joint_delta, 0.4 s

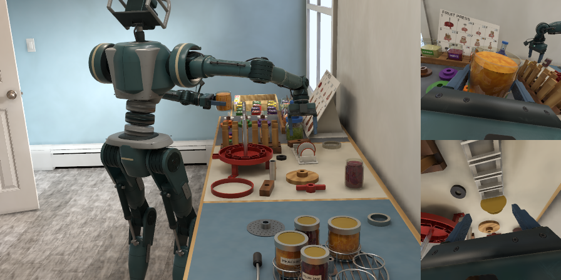R joints 104 95 -122 87 -104 90 -35, 253 -634 114, -33 -19 -92, 50 -86 -1, 90. L joints 59 19 -89 82 10 12 -129, 495 -146 167, 25 -96 -9, -97 -25 0, 81. Torso joints 461. Base. Camera -1709 -1301 699, 83 47 -28, 48 -88 -5

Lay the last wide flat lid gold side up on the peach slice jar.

R478488486462502482495500 L500501501502500500500490 B500500500
